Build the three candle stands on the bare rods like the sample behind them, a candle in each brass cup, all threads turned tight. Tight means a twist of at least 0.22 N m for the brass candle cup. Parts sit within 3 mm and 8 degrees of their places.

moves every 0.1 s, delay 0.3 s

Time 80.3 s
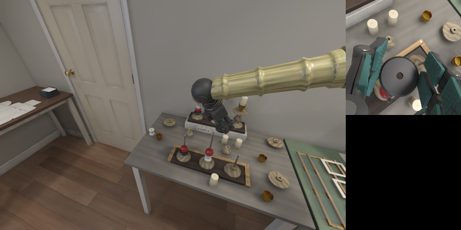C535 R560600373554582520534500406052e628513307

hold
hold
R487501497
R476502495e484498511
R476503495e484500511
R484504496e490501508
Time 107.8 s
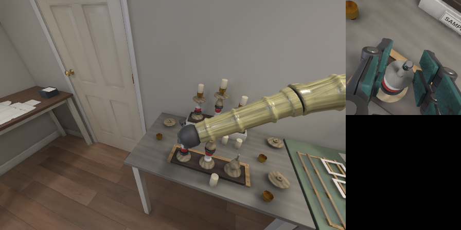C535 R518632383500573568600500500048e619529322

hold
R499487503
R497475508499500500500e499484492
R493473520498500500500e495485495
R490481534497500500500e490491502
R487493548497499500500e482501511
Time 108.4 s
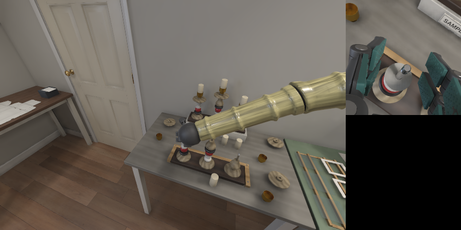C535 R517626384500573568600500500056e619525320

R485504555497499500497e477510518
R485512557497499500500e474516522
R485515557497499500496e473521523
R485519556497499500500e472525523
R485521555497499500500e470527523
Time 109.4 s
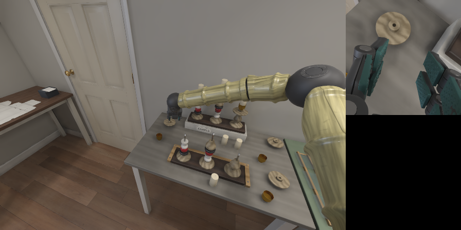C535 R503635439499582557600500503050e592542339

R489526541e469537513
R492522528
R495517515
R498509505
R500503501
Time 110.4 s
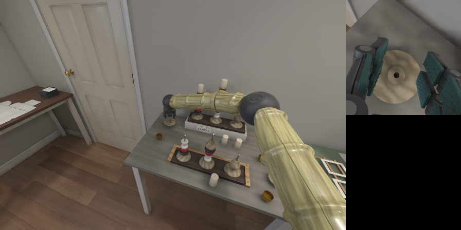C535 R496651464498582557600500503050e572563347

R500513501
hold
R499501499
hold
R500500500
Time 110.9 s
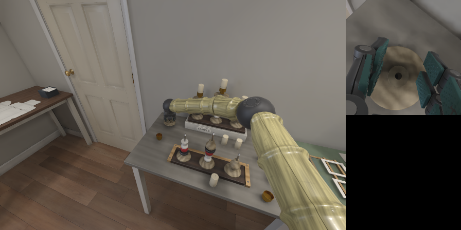C535 R496659464498582557600500503050e571568348

R500500500500500500460
R500500500500500500460
R500500500500500500460
R500500500500500500466
hold
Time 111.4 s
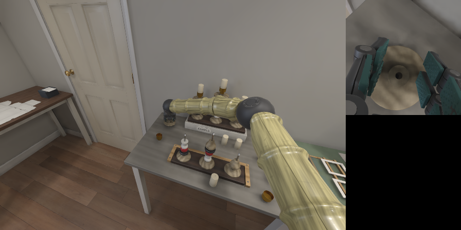C535 R496659464498582557600500503044e571568348

hold
R500498499
R502488494
R504475487
R509464474e526467492
R512460463e534460487
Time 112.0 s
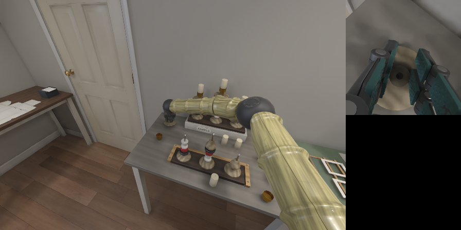C535 R496658464498582557600500503026e571567348

R515460458499501500500e536459484
R515461455e533458482
R515463453499501500500e533460480
R516465452e532463478
R517465452499501500500e532465476
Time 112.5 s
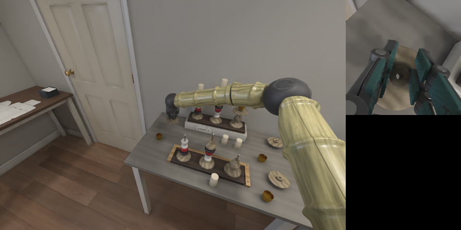C535 R502639447499581558600500503026e585549343

R517466452e531466474
R516467451499501500500e528468474
R516467451e528470472
R515469454499501500500e525474473
R514474460e521478475
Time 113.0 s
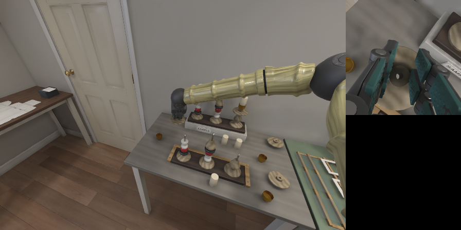C535 R511619419499581558600500501026e606526327

R510481470e515484481
R506487480e511490487
R503494491
hold
hold
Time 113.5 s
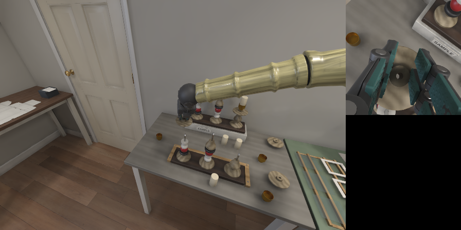C535 R517606400499581558600500500026e617515316

hold
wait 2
R499501484
R499501469e506493491
R500501463e507494491
R501502469e506495492
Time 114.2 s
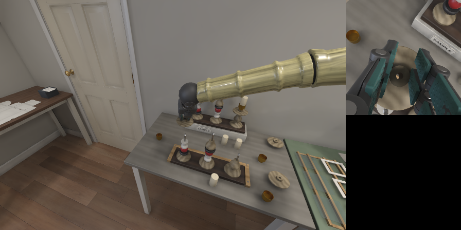C535 R518606399500582558600500500026e617515315

R500505481e502498497
R499508492e500502501
R499511498e497506505
R500514499e498508506
R500522500e497511509
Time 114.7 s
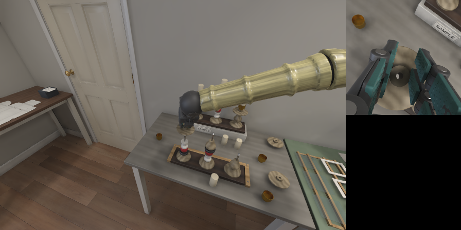C535 R518608384500582558600500500026e620512312

R500529500e496515512
R499526500e497514511
R500515500e498509507
R500506499e499504503
R500502499500500500519e500502501
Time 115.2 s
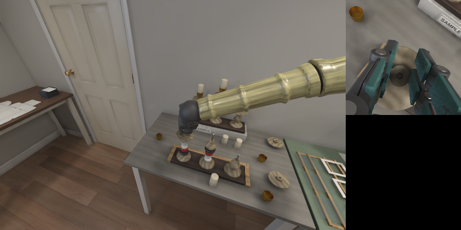C535 R518619384500582558600500500026e619518316

Re500501500
hold
hold
hold
hold
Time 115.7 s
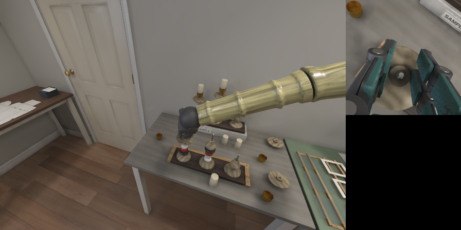C535 R518622384500582558600500500046e619520317

R501487494500502500500
R505474486500505500500e503482486
R513463477500508500500e511476477
R524459472500510500500e518475469
R537464471500512499500e525477463
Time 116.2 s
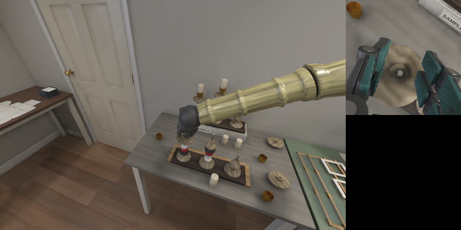C535 R518618382501582558600500498046e619518316

R547473472499513499500e530484460
R554483475499515500500e534492460
R558492478499516500500e535498462
R560500480500517499500e534503465
R560504482500517499503e531507467
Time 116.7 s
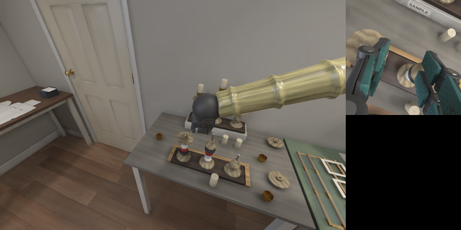C535 R539600367514582556597501475046e634506295

R561509484499518499500e531511469
R560513486499518500503e529514472
R560517487500518499500e528517473
R559519487500518499500e526519475
R559522488500519499500e525520476
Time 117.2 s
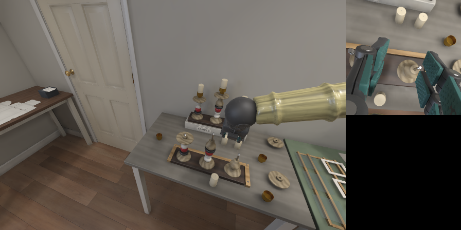C535 R568602358529582550586500449050e649509280

R557524490500518499500e522521479
R556527491499517499500e521524480
R554530491499517500500e520525482
R553533491500517500500e518526484
R552536492500516499500e516526486
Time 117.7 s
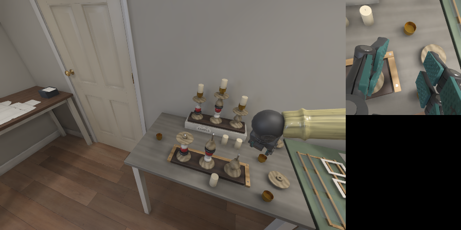C535 R602615351544582536563500422050e666523263

R549540493500515499500e514525489
R544544494500513499500e512526494
R536546495500511499500e508524501
R526545496500509499500e505521507
R515535498500507500500
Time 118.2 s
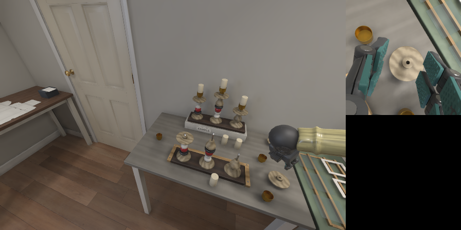C535 R626632347552582524541500409050e673534257

R506524499500504500500
R501512500
R499503500
hold
hold
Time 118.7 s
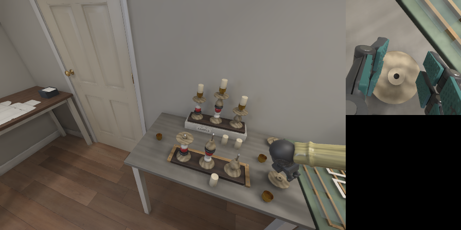C535 R636651346555582517529500404050e675544260

hold
hold
hold
R499499501
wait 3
R499510499
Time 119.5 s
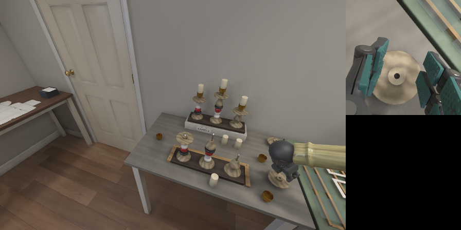C535 R636651346555582517529500404050e675544260

R499519499e500508507
R500519500e500509507
R500513500e500506505
R500506500e500503503
R499502500
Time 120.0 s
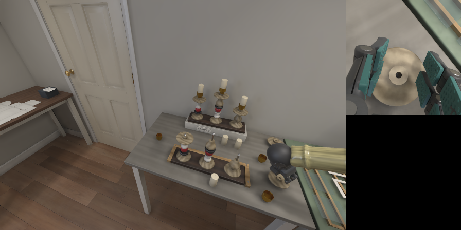C535 R636656346555582517529500404050e675545262

hold
hold
R500499500500500500460
R500499500500500500460
R499499500500500500460
R499500500500500500464
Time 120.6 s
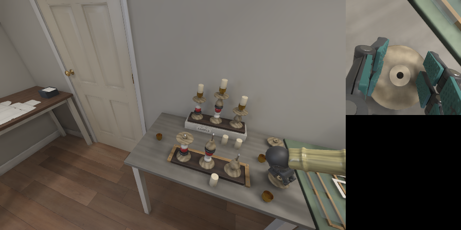C535 R636659346555582517529500404050e675547264

hold
hold
R499497500
R495487502
R489474505e497488499
R478462509500499500500e492481505
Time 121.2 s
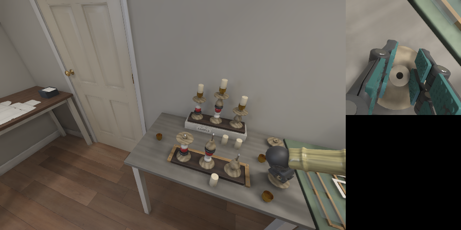C535 R636659346555582517529500404027e675547264

R468456514e486476515
R462455517500498499500e481473523
R459457519e478472526
R458459519500498500500e475474527
R458461520e474474526
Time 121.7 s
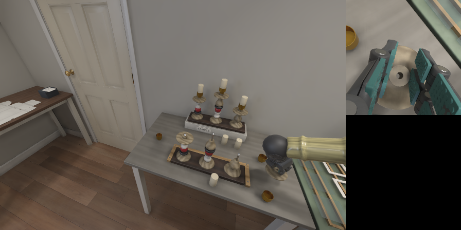C535 R628644350554582518530500405027e671539266

R459463519500499500500e474475525
R463469516500499500500e476480522
R473477513
R483486508
R491493504500499500500
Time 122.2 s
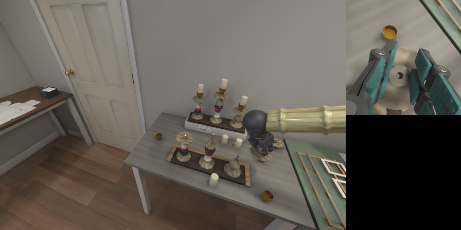C535 R604621361554582519533500406027e656522282

hold
hold
hold
hold
R486501494
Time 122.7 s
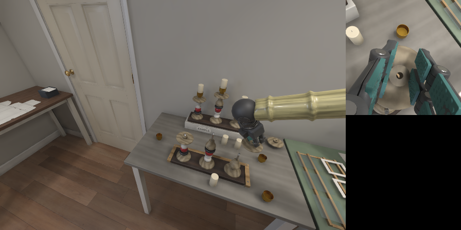C535 R597615364554582520534500406027e652519285

R471502489e487496515
R465502488e484496518
R470502490e485497516
R482504493
R492507497
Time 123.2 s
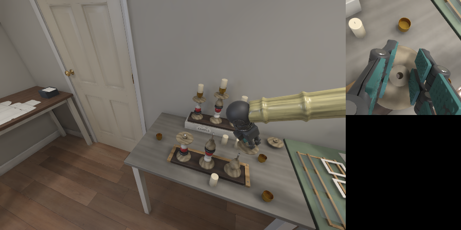C535 R589616361554581520534500406027e649518288

R498511499
R499514500
R499522500e500512510
R499529500e500516513
R500525500
